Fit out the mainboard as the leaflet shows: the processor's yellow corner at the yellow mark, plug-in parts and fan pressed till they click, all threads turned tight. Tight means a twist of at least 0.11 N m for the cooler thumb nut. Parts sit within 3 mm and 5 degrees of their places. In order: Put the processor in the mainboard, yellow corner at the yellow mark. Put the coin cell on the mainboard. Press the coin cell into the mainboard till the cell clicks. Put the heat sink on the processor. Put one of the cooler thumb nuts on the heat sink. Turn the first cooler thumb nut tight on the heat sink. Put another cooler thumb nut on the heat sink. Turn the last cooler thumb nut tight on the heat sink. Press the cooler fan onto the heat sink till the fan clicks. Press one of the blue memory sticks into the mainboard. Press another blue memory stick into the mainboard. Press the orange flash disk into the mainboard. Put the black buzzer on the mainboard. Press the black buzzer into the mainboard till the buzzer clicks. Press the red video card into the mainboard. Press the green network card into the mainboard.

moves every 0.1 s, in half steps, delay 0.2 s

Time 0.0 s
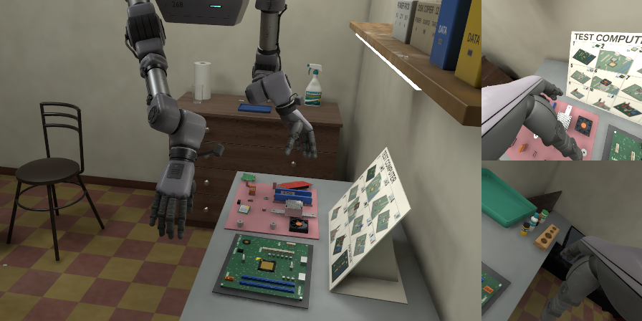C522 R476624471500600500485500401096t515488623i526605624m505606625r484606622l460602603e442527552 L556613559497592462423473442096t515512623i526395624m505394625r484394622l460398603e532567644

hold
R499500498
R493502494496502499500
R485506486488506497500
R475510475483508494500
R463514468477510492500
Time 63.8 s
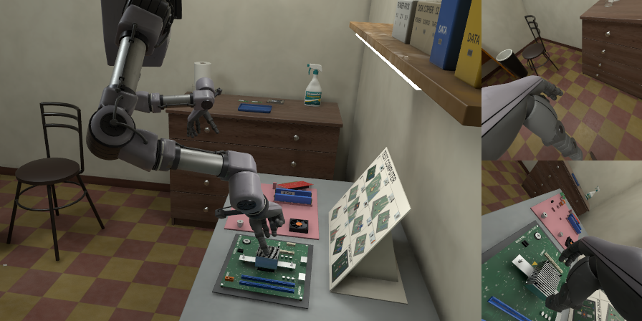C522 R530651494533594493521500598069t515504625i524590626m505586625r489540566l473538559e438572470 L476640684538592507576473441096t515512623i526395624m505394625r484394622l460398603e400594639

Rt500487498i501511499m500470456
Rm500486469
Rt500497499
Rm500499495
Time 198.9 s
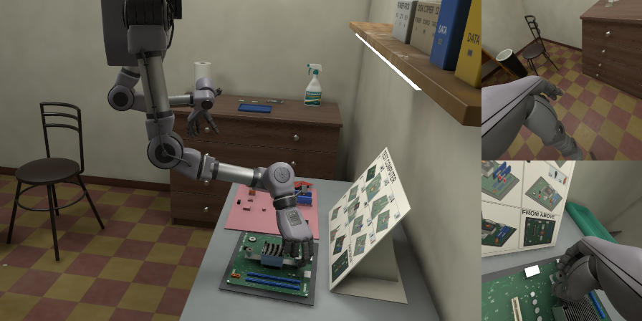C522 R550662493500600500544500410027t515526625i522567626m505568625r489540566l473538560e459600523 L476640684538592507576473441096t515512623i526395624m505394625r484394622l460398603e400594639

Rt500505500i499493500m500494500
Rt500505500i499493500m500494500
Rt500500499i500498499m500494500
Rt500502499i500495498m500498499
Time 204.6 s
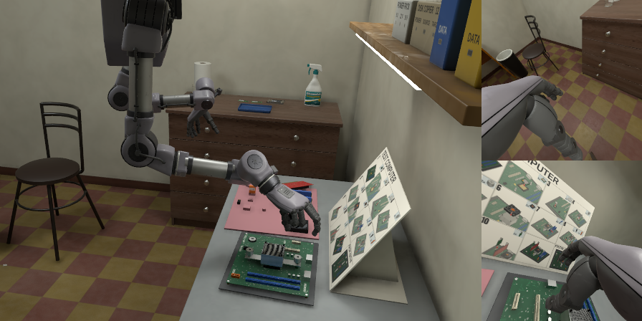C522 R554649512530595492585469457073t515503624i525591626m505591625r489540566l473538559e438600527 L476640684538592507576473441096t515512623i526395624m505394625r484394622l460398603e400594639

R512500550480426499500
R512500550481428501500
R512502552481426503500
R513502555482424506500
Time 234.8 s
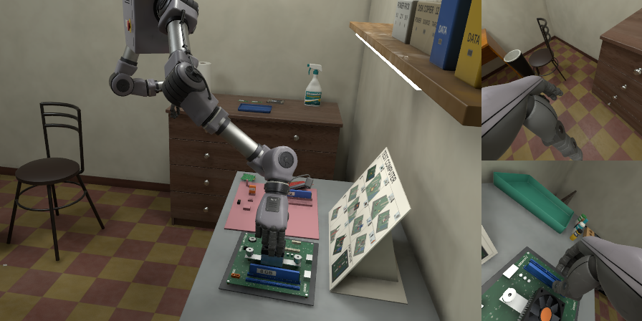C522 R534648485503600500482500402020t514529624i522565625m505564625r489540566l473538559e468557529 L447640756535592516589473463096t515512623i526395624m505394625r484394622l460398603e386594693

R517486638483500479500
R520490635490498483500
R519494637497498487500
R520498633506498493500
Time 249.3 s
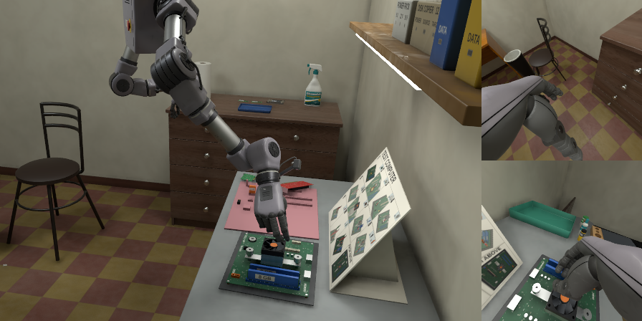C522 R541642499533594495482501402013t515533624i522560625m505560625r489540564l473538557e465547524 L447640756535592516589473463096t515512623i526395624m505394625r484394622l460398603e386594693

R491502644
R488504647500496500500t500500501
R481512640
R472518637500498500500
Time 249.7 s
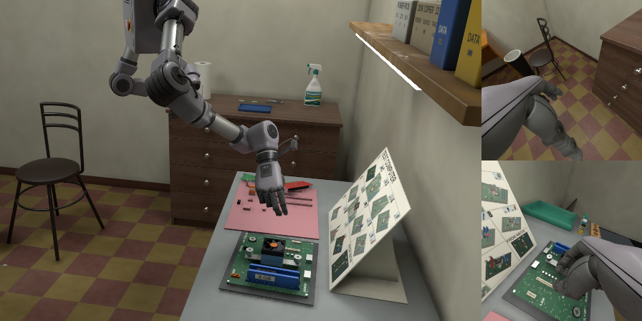C522 R541641527532595495484500401013t515533624i522561625m505560625r489540566l473538560e455567536 L447640756535592516589473463096t515512623i526395624m505394625r484394622l460398603e386594693

R462528635500498500500
R454534633
R450538624500498500500
R451538613
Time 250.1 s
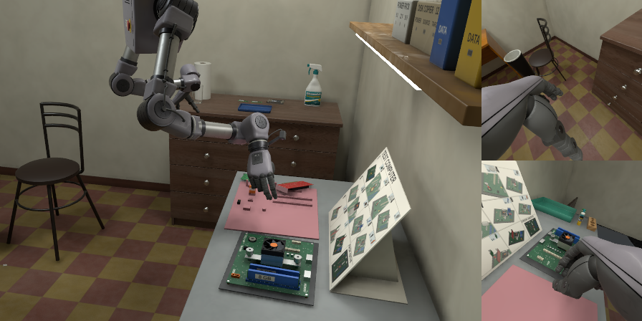C522 R534645555532595495486500401013t515533625i522561625m505560625r489540566l473538560e443590565 L447640756535592516589473463096t515512623i526395624m505394625r484394622l460398603e386594693

R462530587500498500500
R473520559
R487508526
hold
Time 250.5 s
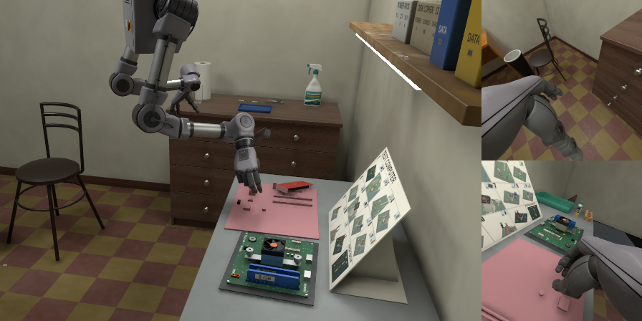C522 R525651576532595495487500401013t515533625i522561625m505560625r489540566l473538560e433596588 L447640756535592517589473463096t515512623i526395624m505394625r484394622l460398603e386594693

hold
hold
hold
B500509500
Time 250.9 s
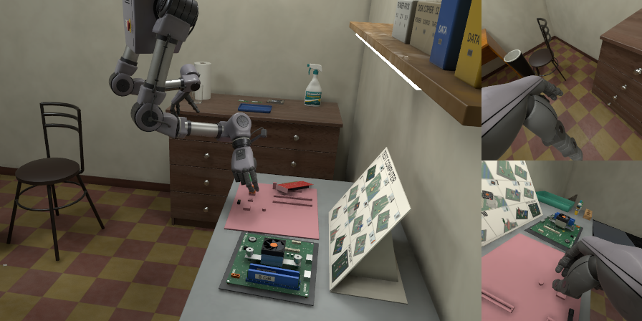C522 R524652578532595496487500401013t515533625i522561625m505560625r489540566l473538560e433596589 L447640756535592516589473463096t515512623i526395624m505394625r484394622l460398603e386594693

B501524500
B502541500
B503551500
B503552500
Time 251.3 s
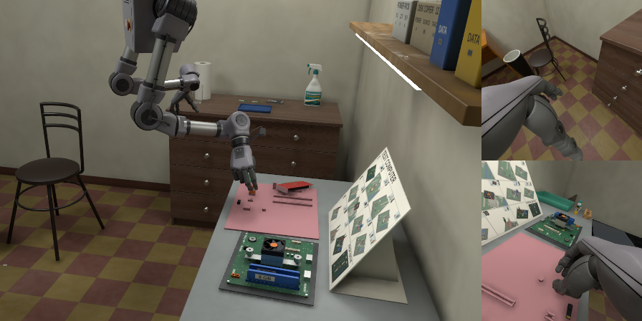C522 R522652585532595496487500401013t515533625i522561625m505560625r489540566l473538560e430596597 L445640764535592516589473463096t515512623i526395624m505394625r484394622l460398603e383594701

R500500498 B502545499
B502532499
B501514500
hold
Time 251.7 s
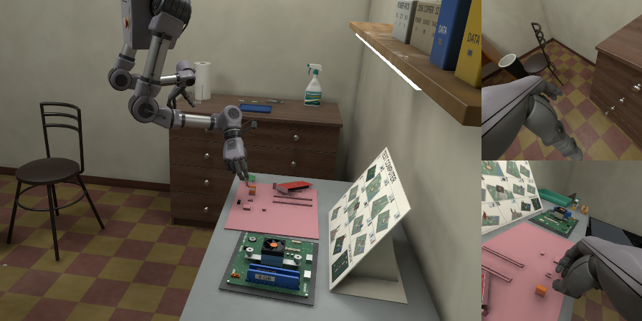C522 R515652605532595496487500401013t515533625i522561625m505560625r489540566l473538560e424596615 L438640783535592516589473462096t515512623i526395624m505394625r484394622l460398603e377594719

hold
hold
hold
hold
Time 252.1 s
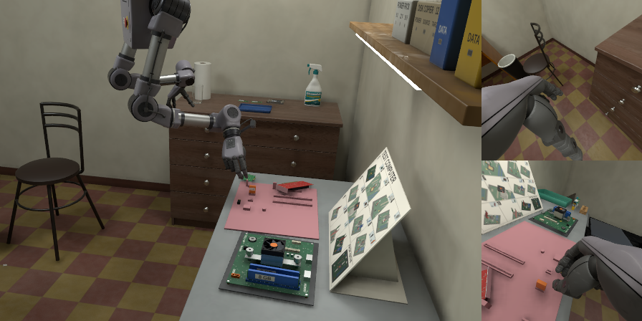C522 R516652604532595496487500401013t515533625i522561625m505560625r489540566l473538560e424596616 L439640782535592516589473463096t515512623i526395624m505394625r484394622l460398603e377594719

hold
hold
hold
R502510499t500497500i500504500m500504500
R504518499t500496500
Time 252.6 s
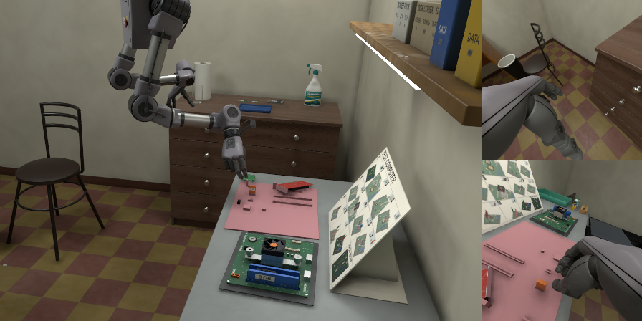C522 R516652604532595496487500401013t515533625i522561625m505560625r489540566l473538560e424596616 L439640782535592516589473463096t515512623i526395624m505394625r484394622l460398603e377594719

R504514499
hold
hold
hold
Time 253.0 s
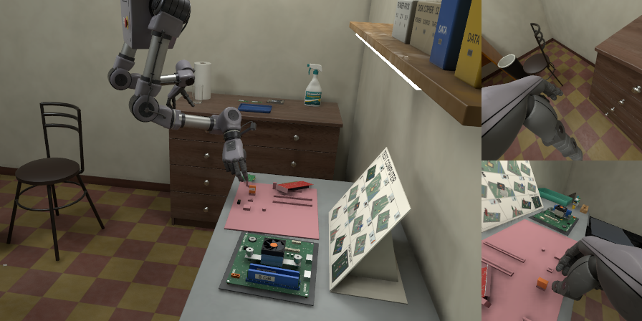C522 R516654604532595496487500401020t515529625i522564625m505564625r489540566l473538560e425596616 L439640782535592516589473463096t515512623i526395624m505394625r484394622l460398603e377594719

R510510500498500500500
R522522501499502498500
R528530503
R527532501499502498500
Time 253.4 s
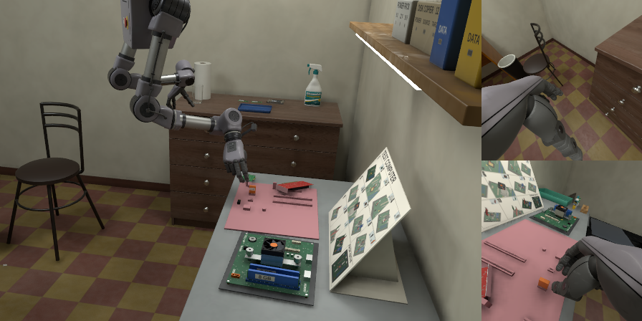C522 R518656604533594495487499401021t515529625i522564625m505564625r489540566l473538560e427597616 L439640782535592516589473463096t515512623i526395624m505394625r484394622l460398603e377594719

R518530501498502500500
R511524499
R504518499
R504510499
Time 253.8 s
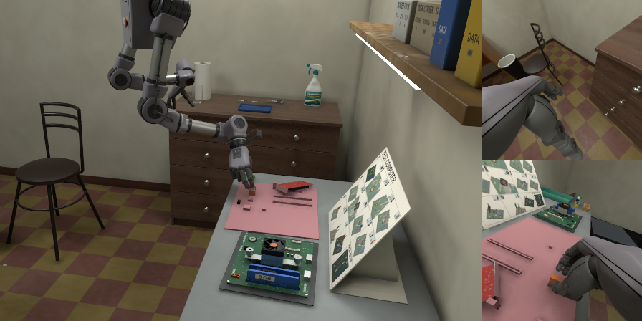C522 R523662604533594494485498401021t515529625i522564625m505564625r489540566l473538560e432599618 L439640782535592516589473463096t515512623i526395624m505394625r484394622l460398603e377594719

hold
R502502500
hold
hold
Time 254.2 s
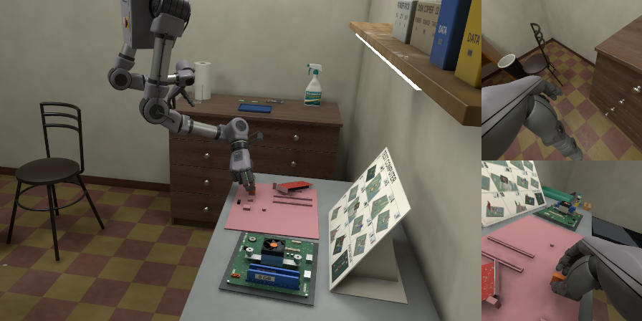C522 R523664604533594494485499401021t515529625i522564625m505564625r489540566l473538560e433599618 L439640782535592516589473463096t515512623i526395624m505394625r484394622l460398603e377594719

Rt500503500i500499500m500499500
Rt500507500i500496500m500496500
hold
Rt500506500i500495500m500496500
Rt500505500i500495500m500496500
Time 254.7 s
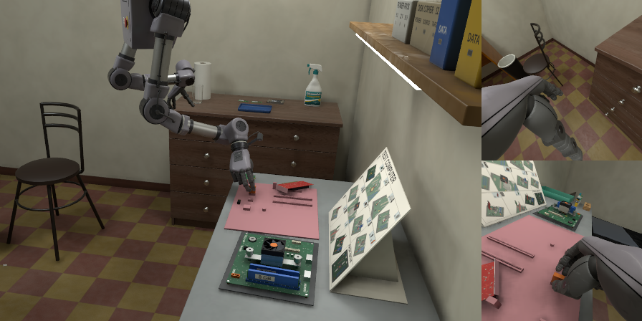C522 R523664604533594494485499401012t515534625i522562625m505561625r489540566l473538560e433599618 L439640782535592516589473463096t515512623i526395624m505394625r484394622l460398603e377594719

Rt500505500i500495500m500496500
Rt500505500i500495500m500496500
Rt500500499i500500499m500498500
R498500500t501507498i500497499m500498499l500500499
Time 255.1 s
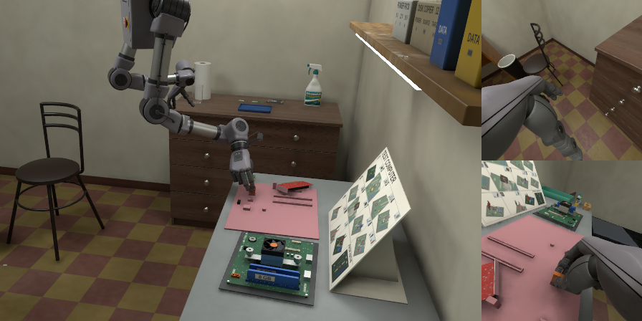C522 R523664604534594494485499401005t515537625i521558626m505558625r489540566l473538560e433599618 L439640782535592516589473463096t515512623i526395624m505394625r484394622l460398603e377594719

Rt501513495i500495498m500496498r500500497l500500497
R500500500t502517494i499492498m500495497
Ri499492497m500494497r500500497
Ri499491497r500500497l500500498
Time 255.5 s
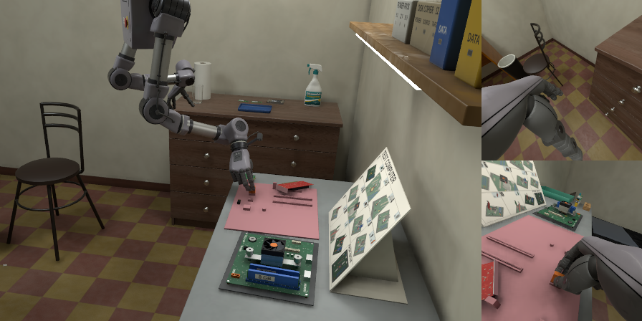C522 R523664604533594494485499401004t515539624i521558626m505557625r489540564l473538557e433599618 L439640782535592516589473463096t515512623i526395624m505394625r484394622l460398603e377594719

Rr500500497l500500498
Rr500500497l500500498
R500494500r500501497l500500498
R500472500
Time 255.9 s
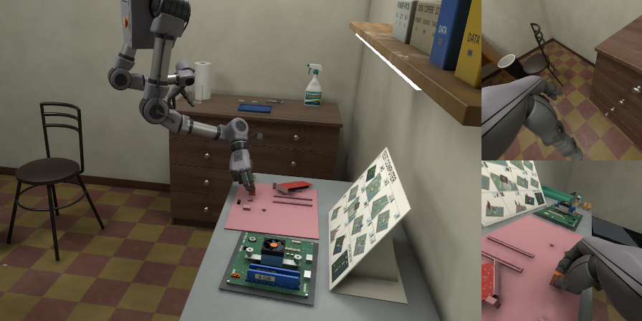C522 R523664604533594494485499401003t515539624i521557626m505557625r489540560l473538555e433599618 L439640782535592516589473463096t515512623i526395624m505394625r484394622l460398603e377594719

R500448500r500501498l500501498
R500434500
R500436500r500501498l500501498
R500460500
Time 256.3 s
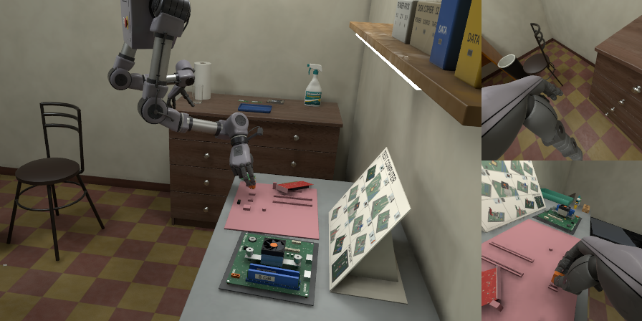C522 R523655604534594494485499401003t515539624i521557626m505557625r488541558l473539553e432598617 L439640782535592516589473463096t515512623i526395624m505394625r484394622l460398603e377594719

hold
Rr500501499l500501499
hold
hold
hold
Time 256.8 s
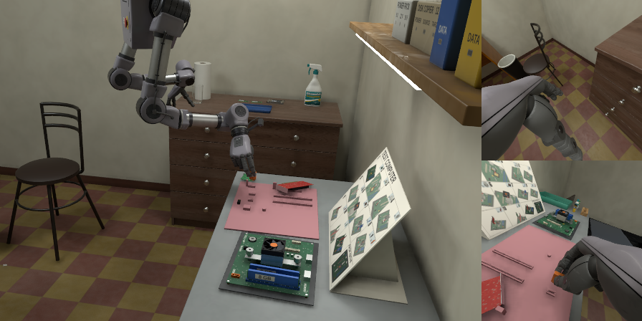C522 R523650604533594494485499401003t515539624i521557626m505557625r488543556l472540551e431598616 L439640782535592516589473463096t515512623i526395624m505394625r484394622l460398603e377594719

hold
R502500500
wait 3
B500499499
B496492491
B490479477
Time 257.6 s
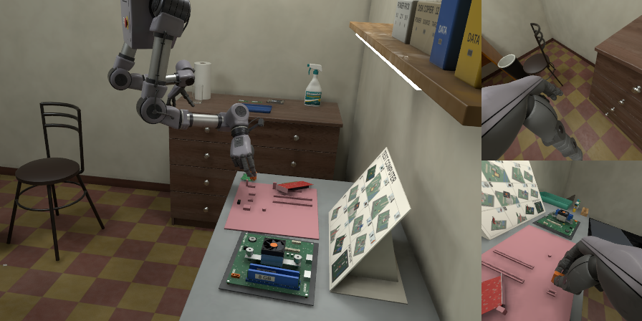C522 R523650604533594494485499401003t515539624i521557626m505557625r488543556l472540551e431598616 L439640782535592516589473463096t515512623i526395624m505394625r484394622l460398603e377594719

B484465461
R499498489500500500500 B478454449
B475448442
B474448442
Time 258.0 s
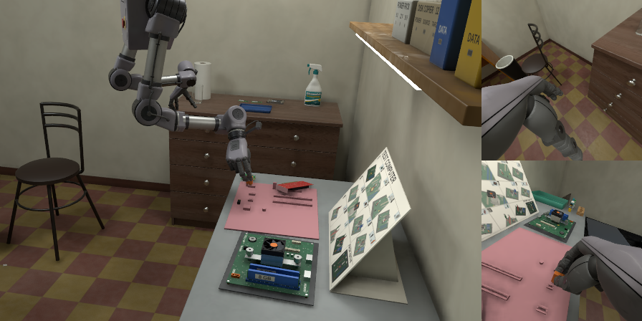C522 R516650586533594491478499403003t515539624i521557626m505557625r488543556l472540551e424598602 L446640770536592513586473456096t515512623i526395624m505394625r484394622l460398603e380594710

B478454448
B483464459
Rt502514495m500493497 B490478475
hold
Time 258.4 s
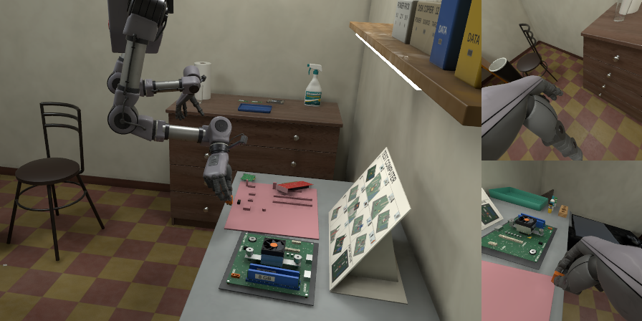C522 R498650548531594486463499407003t515539624i521557626m505557625r488543556l472540551e410598580 L457640741538592508578473443096t515512623i526395624m505394625r484394622l460398603e383594694

hold
R502502507
hold
hold
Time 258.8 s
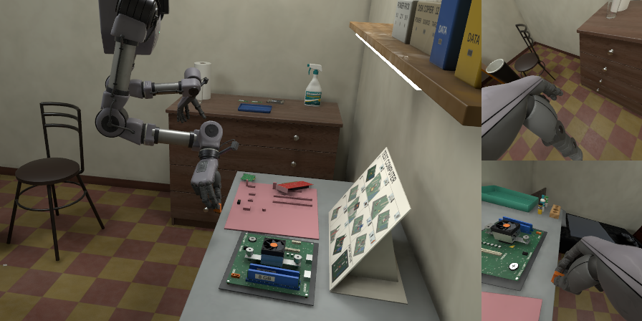C522 R494650543531594486460499408003t515539624i521557626m505557625r488543556l472540551e408598579 L459640737538592507576473441096t515512623i526395624m505394625r484394622l460398603e383594692

hold
hold
R506498477500498500500
R511498447500496500500
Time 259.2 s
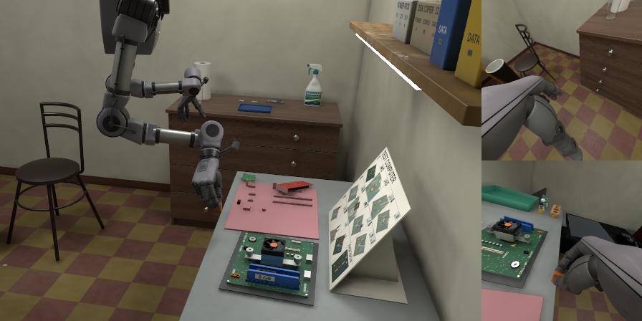C522 R494650543531594485460499408003t515539624i521557626m505557625r488543556l472540551e408598579 L459640737538592507576473441096t515512623i526395624m505394625r484394622l460398603e383594692

R521496406500492500500
R528498379500490500500
R532500366500488500500
R531504359502488500500
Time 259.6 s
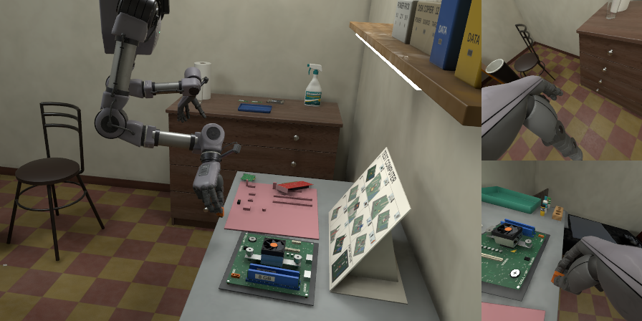C522 R497650530531594487463499407003t515539624i521557626m505557625r488543556l472540551e411595560 L459640737538592506576473441096t515512623i526395624m505394625r484394622l460398603e383594692

R531506359502488500500
R530510363500488500500
R531516370500488498500
R527524383500490498500
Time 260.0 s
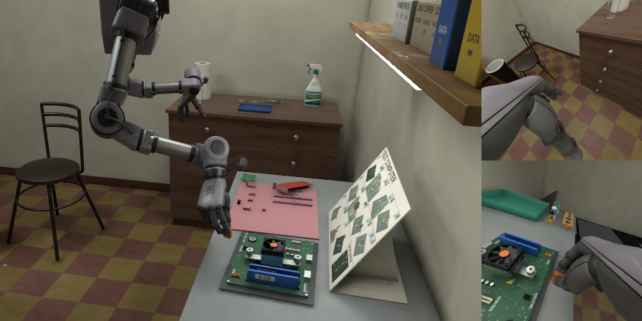C522 R504651501532594490472500404003t515539624i521557626m505557625r488543556l472540551e417584537 L459640737538592506576473441096t515512623i526395624m505394625r484394622l460398603e383594692

R518532422498492500500
R508538467
R500530498
hold
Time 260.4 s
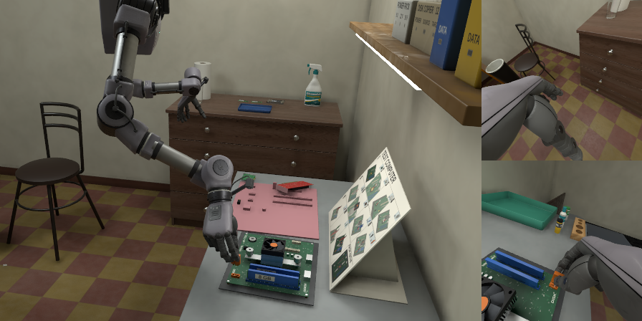C522 R508656480533594492478500402003t515539624i521557626m505557625r488543556l472540551e425582534 L459640737538592506576473441096t515512623i526395624m505394625r484394622l460398603e383594692

hold
hold
hold
hold
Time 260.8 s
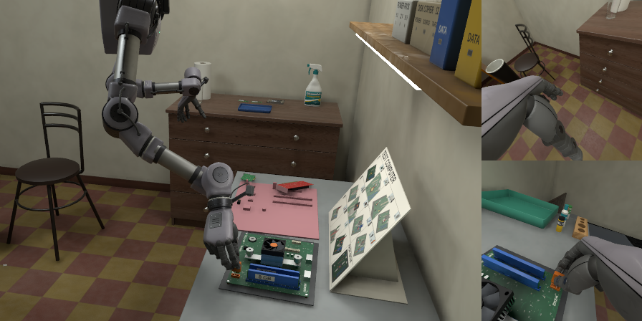C522 R508659480533594492478500402003t515539624i521557626m505557625r488543556l472540551e426583535 L459640737538592507576473441096t515512623i526395624m505394625r484394622l460398603e383594692

R500500502
hold
hold
hold
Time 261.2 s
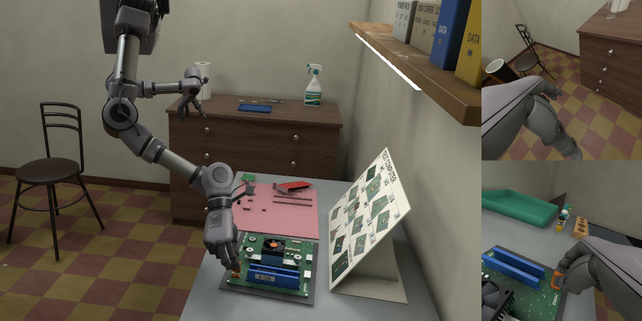C522 R508659481533594492478499402003t515539624i521557626m505557625r488543556l472540551e426583535 L459640737538592507576473441096t515512623i526395624m505394625r484394622l460398603e383594692

R500502502498504501500
R501504504493506504500
R502508507491506504500
R502512507491504504500
R499512504
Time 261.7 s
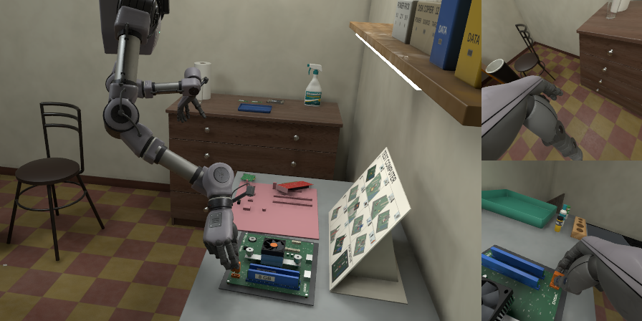C522 R508659481531594488476496403003t515539624i521557626m505557625r488543556l472540551e428585538 L459640737538592507576473441096t515512623i526395624m505394625r484394622l460398603e383594692

R501510502
R500506500500502500500
hold
hold
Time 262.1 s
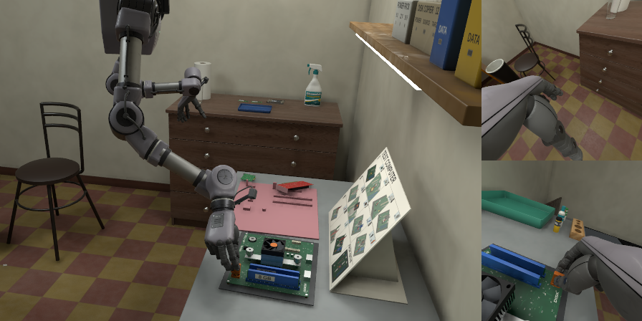C522 R508661481530594485474492404003t515539624i521557626m505557625r488543556l472540551e429587540 L459640737538592507576473441096t515512623i526395624m505394625r484394622l460398603e383594692

hold
R498508501
R497510503
hold
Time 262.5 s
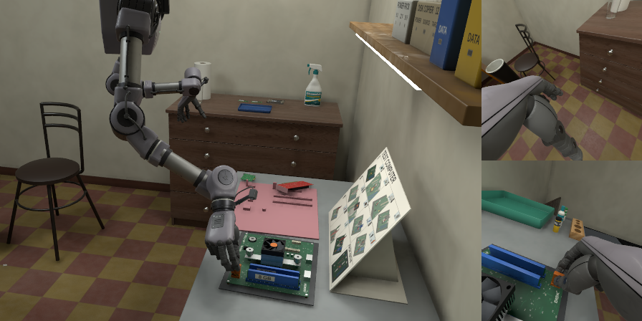C522 R508661481530594484474492404003t515539624i521557626m505557625r488543556l472540551e430587540 L459640737538592507576473441096t515512623i526395624m505394625r484394622l460398603e383594692

hold
R497504503t501513495
R500498502
hold
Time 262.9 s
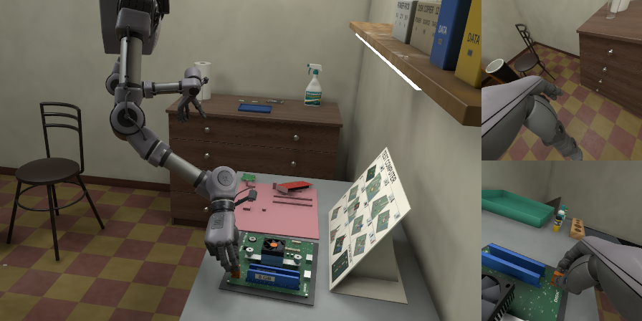C522 R508662482530594484474492404003t515539624i521557625m505557625r488543556l472540551e429587540 L459640737538592507576473441096t515512623i526395624m505394625r484394622l460398603e383594692

hold
R500502502
R500504502t503518494i499490496m500491496
R497510505t503519493i499489495m500491495
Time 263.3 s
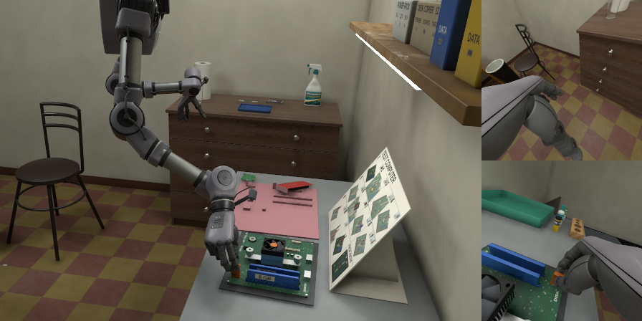C522 R508661482530594484473493404003t515538624i521557625m505557625r488543556l472540551e429587540 L459640737538592507576473441096t515512623i526395624m505394625r484394622l460398603e383594692

R496516507
hold
hold
hold
